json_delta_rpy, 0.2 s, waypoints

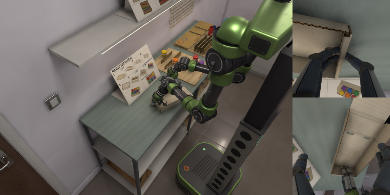R 518 10 948, -3 17 -98, -99 -15 0, 126, tips 0 -91 135, 12 90 136, -12 90 136. L 494 190 888, 22 -8 -97, 13 99 -5, 6, tips 0 11 146, 12 -11 147, -12 -13 147. Base. Camera -199 918 2062, 50 -46 -74, -69 -72 -2

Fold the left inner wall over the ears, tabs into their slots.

{"right": {"position": {"x": 0.1, "y": 0.2, "z": -0.1}, "thumb": {"thumb_x": 0.0, "thumb_y": 0.0, "thumb_z": -0.3}, "index": {"index_x": 0.0, "index_y": 0.8, "index_z": -0.6}, "middle": {"middle_x": 0.0, "middle_y": 0.1, "middle_z": -0.1}}, "left": {"position": {"x": -1.8, "y": -1.4, "z": -0.2}, "rotation": {"roll": 0.0, "pitch": 0.0, "yaw": 7.6}, "grip": 0.00, "thumb": {"thumb_x": 0.0, "thumb_y": -15.6, "thumb_z": -7.5}, "index": {"index_x": 0.0, "index_y": 10.6, "index_z": -4.7}, "middle": {"middle_x": 0.0, "middle_y": 13.9, "middle_z": -5.6}}, "base": {"forward": 0.0, "left": -0.1, "turn_left": 0.0}}
